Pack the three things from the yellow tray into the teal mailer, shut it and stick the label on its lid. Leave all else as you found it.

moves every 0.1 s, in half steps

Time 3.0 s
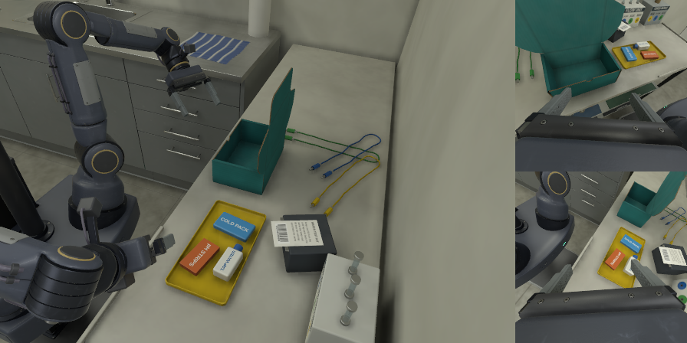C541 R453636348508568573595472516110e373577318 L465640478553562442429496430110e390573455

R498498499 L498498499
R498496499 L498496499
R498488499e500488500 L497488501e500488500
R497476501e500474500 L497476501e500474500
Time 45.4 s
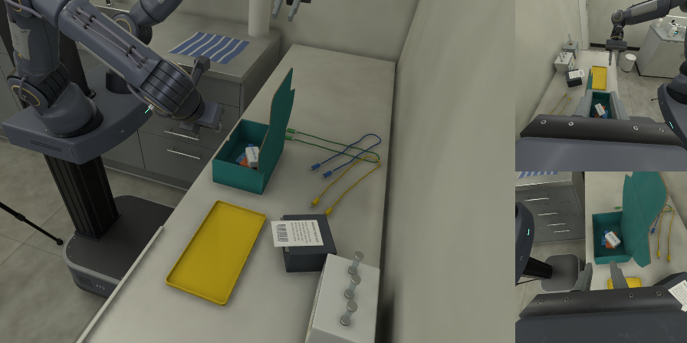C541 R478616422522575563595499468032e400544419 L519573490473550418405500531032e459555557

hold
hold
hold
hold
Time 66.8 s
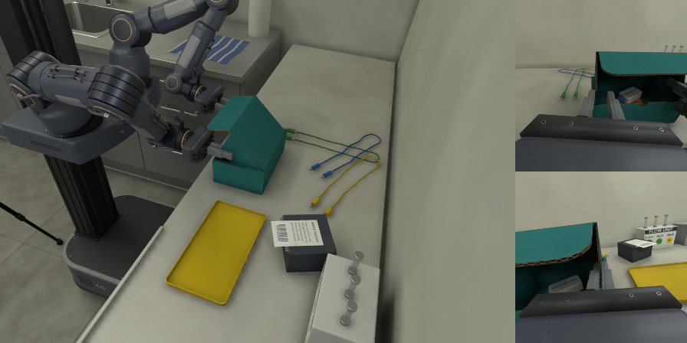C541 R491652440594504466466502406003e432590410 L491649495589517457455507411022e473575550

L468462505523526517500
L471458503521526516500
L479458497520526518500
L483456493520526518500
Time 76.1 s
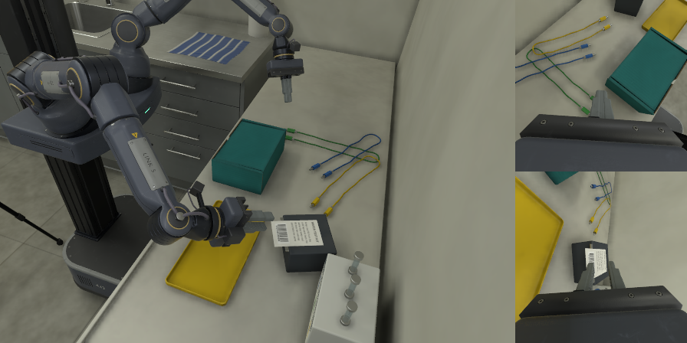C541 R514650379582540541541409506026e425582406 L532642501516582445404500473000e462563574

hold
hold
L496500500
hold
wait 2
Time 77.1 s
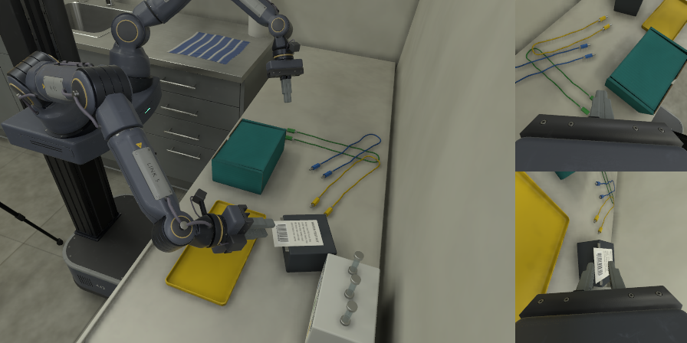C541 R515657379582540541541409506026e427587405 L531642500516582445404500473000e462563574

R514528503
R521516503
R521510503
R517506502
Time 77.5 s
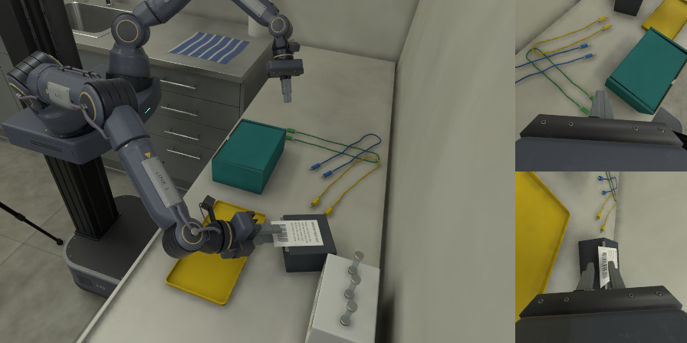C541 R520661380582540541541409506026e429594405 L531642500516582445404500473000e462563574

R510500503
R505496503
R502492501
R502488501500500500496
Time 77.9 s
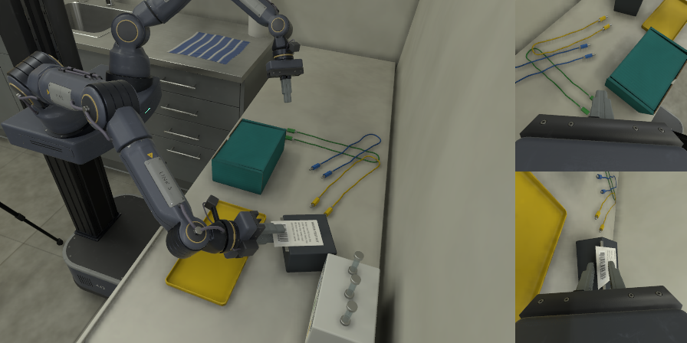C541 R521661380582540541541409506026e429595405 L531642500516582445404500473000e462563574

R499486502
R499486502
hold
R499496502500500500496
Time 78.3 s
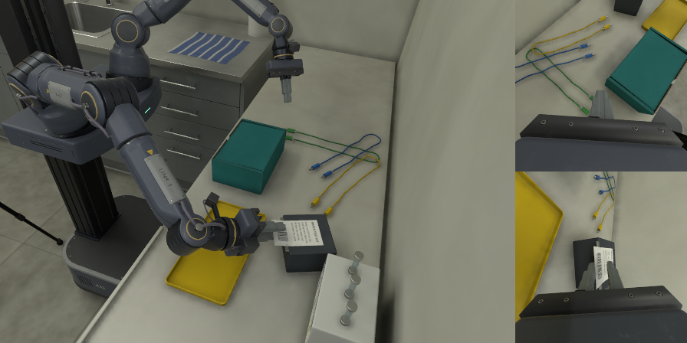C541 R522659380582540541541409506022e429593405 L531642500516582445404500473000e462563574

hold
R497498501500500500496
hold
R497498501500500500496
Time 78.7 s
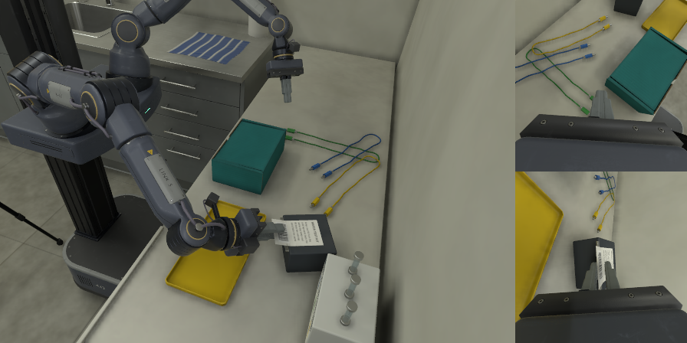C541 R522659380582540541541409506009e429593405 L531642500516582445404500473000e462563574

hold
R499498502500500500497
hold
R497496501501500498497
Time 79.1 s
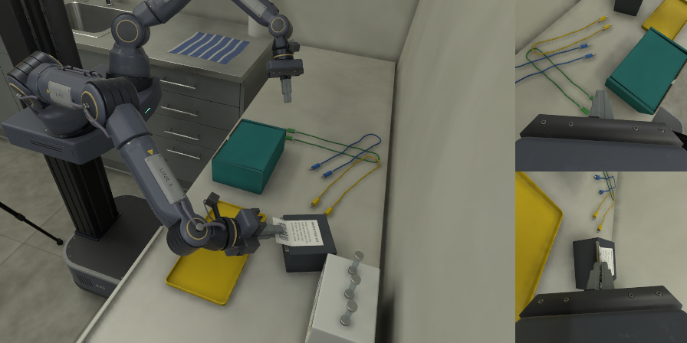C541 R522659380582540541542409506002e429594405 L531642500516582445404500473000e462563574

R497482501499500493500
R497470501500500488500
R497456501501500482500
R496448503503500479500
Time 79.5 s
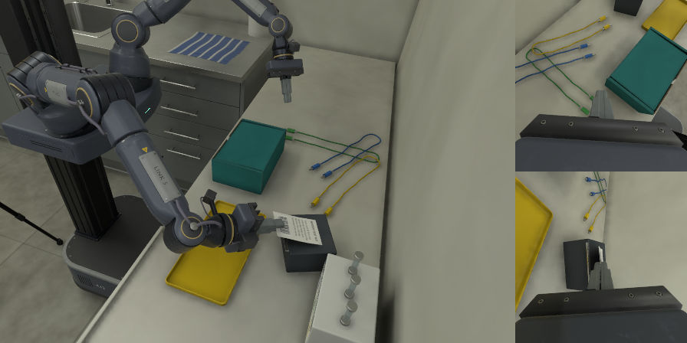C541 R522653380585533541534406505000e428591405 L531642500516582445404500473000e462563574

R494448515500504479500
R492454532499508481500
R484470562499510486500
R477486588498512492500
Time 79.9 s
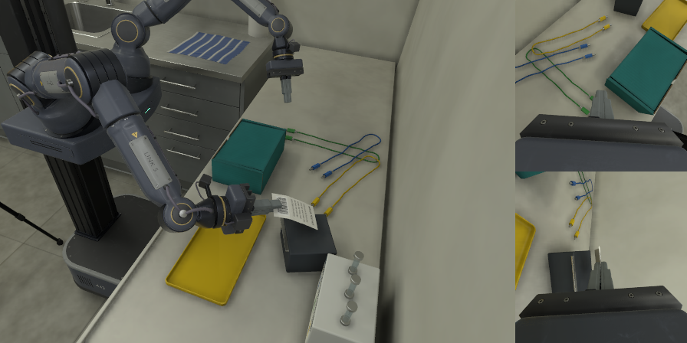C541 R519644389591520536520402504000e425580406 L531642500516582445404500473000e462563574

R470492600497512494500
R469492599498512495500e492444536
R465492597500510496500e493452537
R462488598499510497500
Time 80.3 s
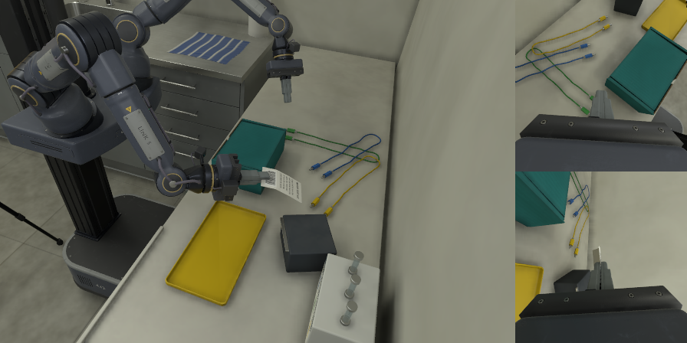C541 R514643408594517528517402504000e422566414 L531642500516582445404500473000e462563574

R462486595499510497500
R462486595499512497500
R460486594501512498500
R460486594501512498500e505474549
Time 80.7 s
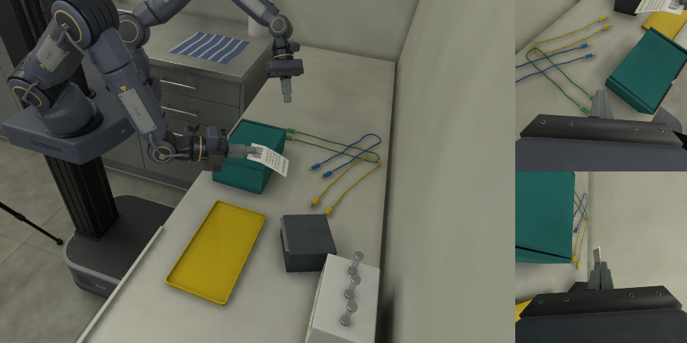C541 R504639432597516518515401502000e420557422 L531642501516582445404500473000e462563574

R462488595501512498500e512482557
R463494596501514498500 L497498496
R466504591503514499500 L490498476
R468512587502512501500 L481498451
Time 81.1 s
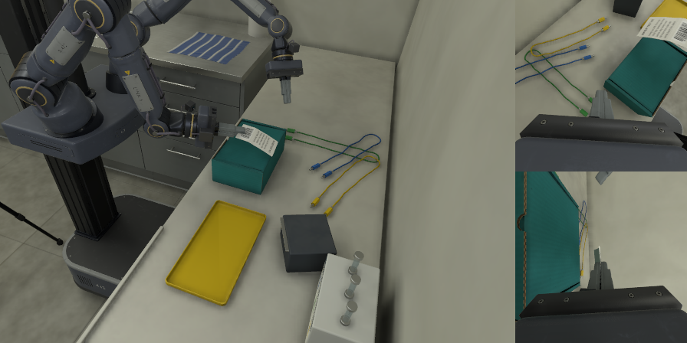C541 R497639453599515508515401499000e423554434 L530642497516582445404500473000e463563573

R476518578502510501500 L472498426
R483520564502510501500e529518555 L467498411
R486518551504508502500e523516549 L465498406
R489514542 L463496405
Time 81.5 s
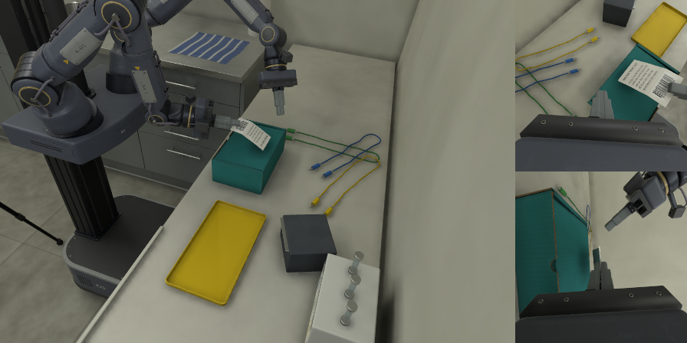C541 R494643465599516503516401497000e429558446 L525642481516582445404500473000e464561562

R493508521502502501500 L463496405
R497502505 L466498408e504502438
L472498426
L480498448
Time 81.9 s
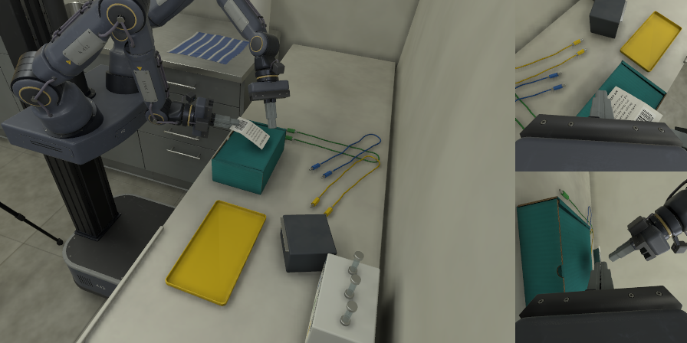C541 R493644468599517502517401496000e430559448 L517642460516582445404500473000e464560549

L488498473
hold
hold
hold
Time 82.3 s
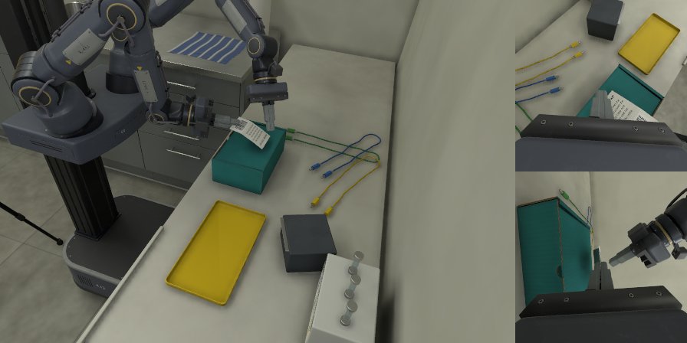C541 R493644468599517502517401496000e430559448 L517642458516582445404500473000e463560547

R497512501 L495512502
R497526501 L490528501500502500500
R499530502500502500500 L489538503
R497526501 L488538505
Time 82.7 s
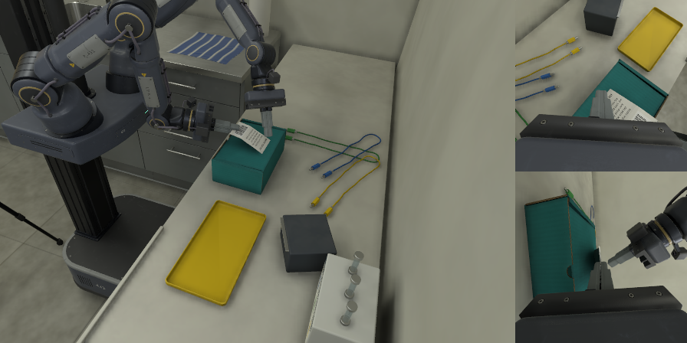C541 R493650468599517501517401496000e434563449 L515648458515582445404500474000e465562546

R497524501 L488536505
R497520501 L490534501500502500500
R497512501 L493528501
L497520501
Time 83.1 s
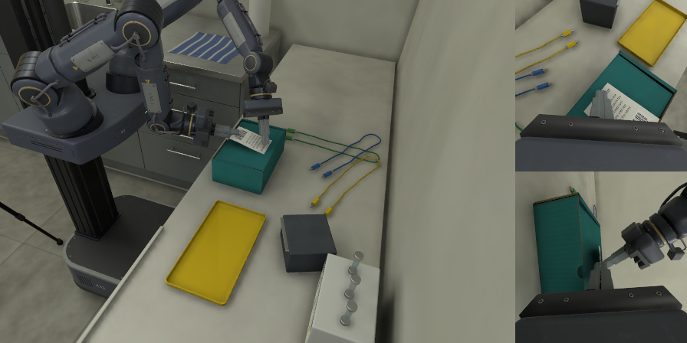C541 R493653468599517501517401496000e436567450 L514655459515582444403500475000e467565546

L497514501
R497498501500502500516 L498510499
hold
hold
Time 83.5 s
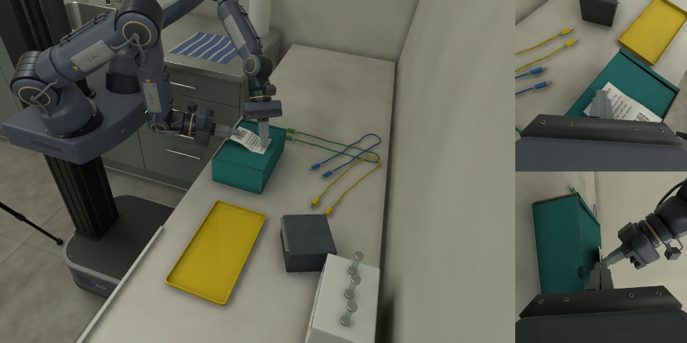C541 R493653468599517500517401496000e437568450 L514657459514582444403500475000e467566546

hold
hold
hold
hold
hold
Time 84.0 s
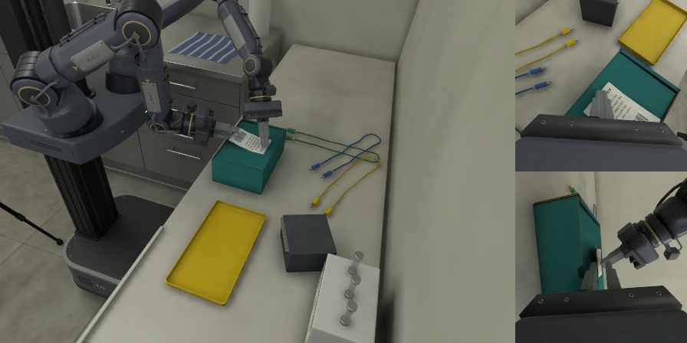C541 R493653468599517500517401496016e436567450 L514657459514582444403500475000e467566546

R496498500498500499500
R478498502497500496500
R458498502498500492500
R447498505497500489500
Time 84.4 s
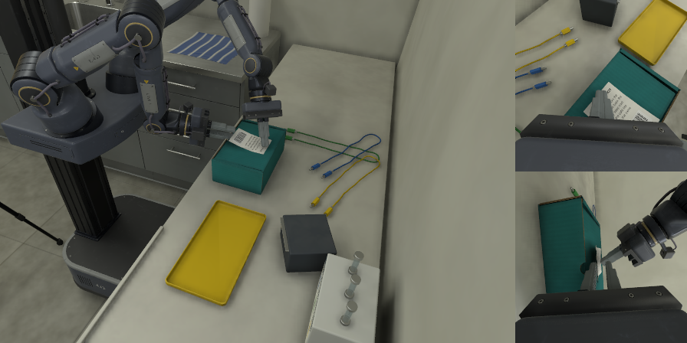C541 R489653469599514500514401498016e438569451 L514657459514582444403500475000e467566546

R445500504495500488500e518532521
R457510504496500491500e520540522
R471522503498500495500e521546516
R487536500500500496500e523552512
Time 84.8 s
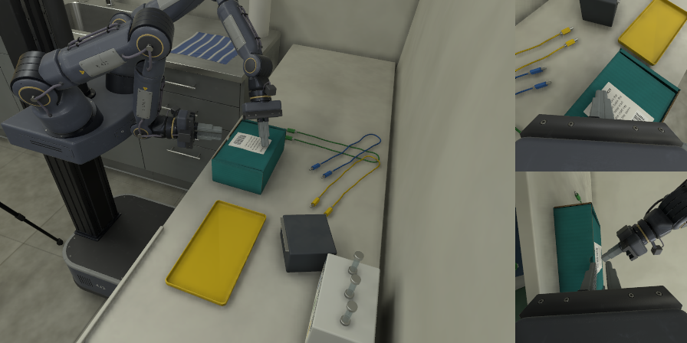C541 R480655470600508500508400500016e442577455 L514657459514582444403500475000e467566546

R499544497e521550507 L496504500
R512534495 L483504507
R517516493 L466504511
R509506496 L456506514
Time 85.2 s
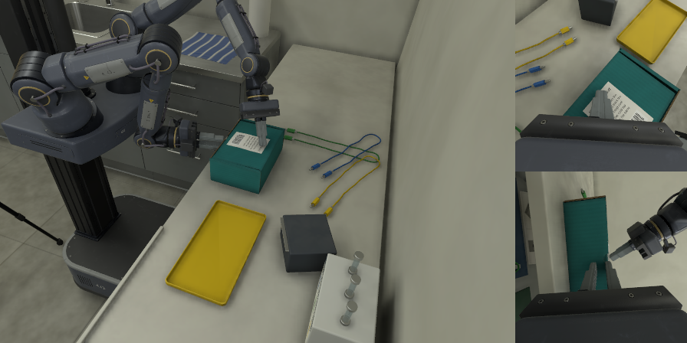C541 R482663469600506500506400500017e445585456 L511657460515581444403500474000e466564547

R504502497 L451506514
L450506516
L449506518e487484511
L449506518e488484509
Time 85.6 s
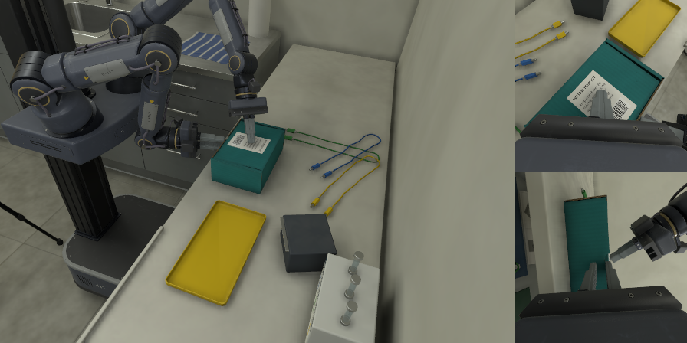C541 R482663469600506500506400500016e445585455 L502657463516581444403501474000e463559549

L449506518e487482507
L450506516e488484505
L456506514e489488503
L467506510e494494499
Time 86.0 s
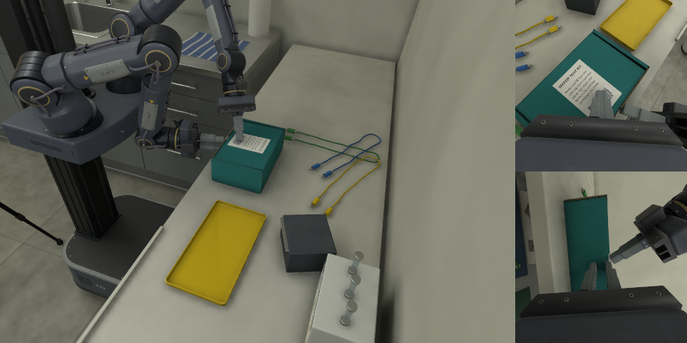C541 R482663469600506500506400500016e445585455 L494658467516581444403501474000e460555550

Le501500498
hold
hold
R483490507 L493484501
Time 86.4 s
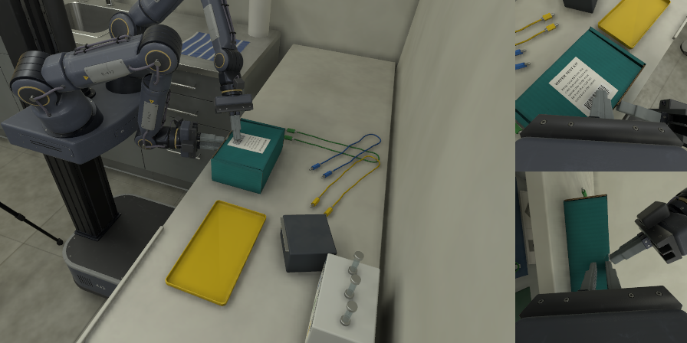C541 R482663469600507500507400500016e445585455 L492658467516581444403501474000e459555550

R467480510 L493464501502500501540
R460468503499500502500 L497448505500498500540
R465462490501500503500 L498450517500498500540
R472456471503500504500 L498452542500494500540
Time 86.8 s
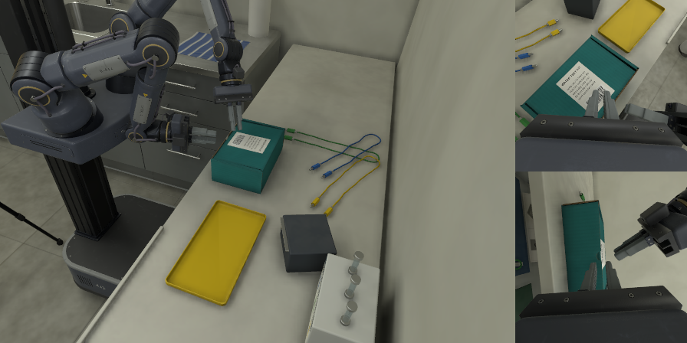C541 R476658469600508500508400500016e443581455 L492650468515582445404500474009e454549554

R478452456502500505534 L498454565500490500534
R480448448502500505500 L501456578500488500500e457474566
R479446447503500506500 L501458585500488500500e454476568
R480448448503500506500 L500460584500488500500e449478561
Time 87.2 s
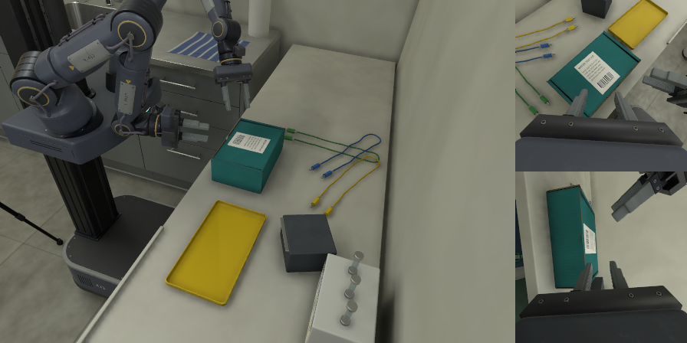C541 R471646458599513500513401498039e435565446 L492639485520582446406500465050e444543567

R482450449502500505500 L499460577500488500500e446478553
R483458456502500505500 L498468563502490501500e454484539
R486466467 L500476546502492501500
R492482482 L499488522
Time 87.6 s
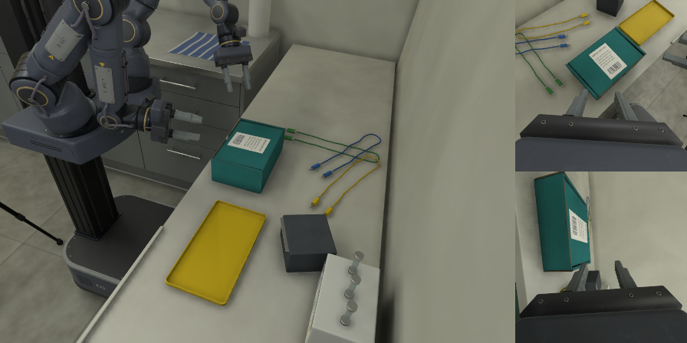C541 R467637449599516501516401497050e421551438 L492632499524582448409500458050e434539576

hold
hold
hold
R497498501500500500500 L497498501
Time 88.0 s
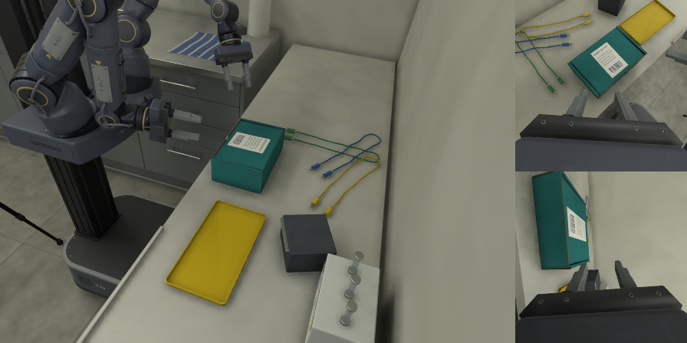C541 R467636448599516500516401497050e420550437 L492632500524582448409500458050e433539577

hold
hold
hold
hold
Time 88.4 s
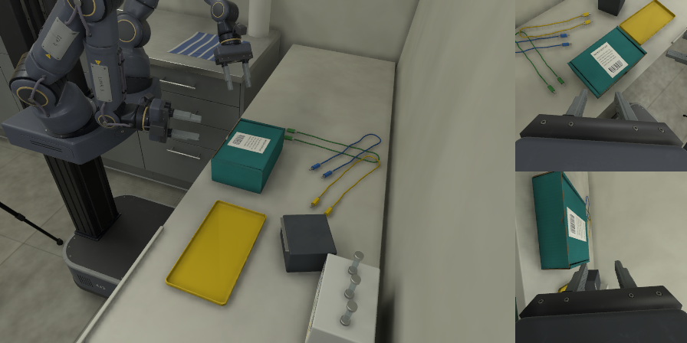C541 R467636448599516500516401497050e420550437 L492632500524582448409500458050e433539577

hold
hold
hold
hold
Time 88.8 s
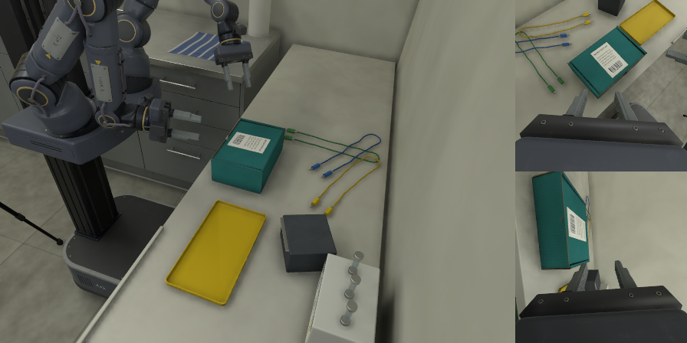C541 R467636448599516500516401497050e420550437 L492632500524582448409500458050e433539577

done
